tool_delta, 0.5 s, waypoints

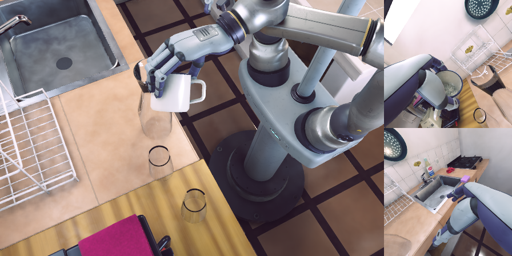R 12 661 757, -46 69 -56, -72 7 69, 106, tips 16 -12 136, 28 115 137, 5 116 138, -18 116 134. L -34 578 412, -40 85 -36, 79 51 33, 68, tips 17 -8 137, 26 -90 138, 6 -94 138, -15 -91 134. Camera 893, 2 88 47, 100 -2 0

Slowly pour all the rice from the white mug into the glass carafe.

R500500500 L532483502515472512485t501471497i499515498m500509498r500504500
